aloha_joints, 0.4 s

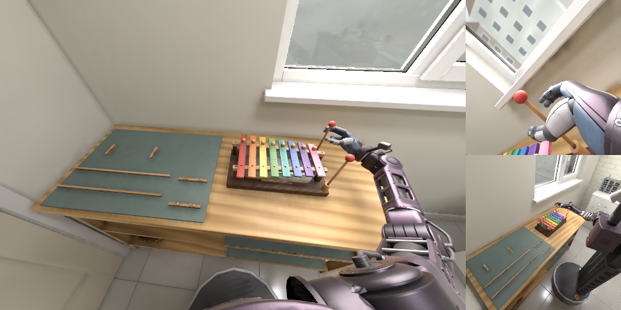R joints 8 54 15 58 139 -54 -3, 503 -486 163, 54 84 0, 84 -54 2, 45, tips 13 10 104, 20 68 106, 5 68 105, -8 33 55, -18 32 49. Torso joints 614. Base. Head -13 47. Camera 128 -21 554, 66 -15 -73, -22 -97 0
[0.140, 0.950, 0.256, 1.014, 2.434, -0.942, -0.050, 0.56, 0.013, 0.010, 0.104, 0.020, 0.068, 0.106, 0.005, 0.068, 0.105, -0.008, 0.033, 0.055, -0.018, 0.032, 0.049, 0.614, 0.000, 0.000, 0.000, -0.226, 0.824]

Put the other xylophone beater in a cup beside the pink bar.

[0.104, 0.995, 0.352, 0.916, 2.440, -1.073, -0.054, 0.56, 0.013, 0.010, 0.104, 0.020, 0.068, 0.105, 0.005, 0.068, 0.105, -0.008, 0.033, 0.056, -0.018, 0.033, 0.050, 0.614, 0.000, 0.000, 0.000, -0.225, 0.824]
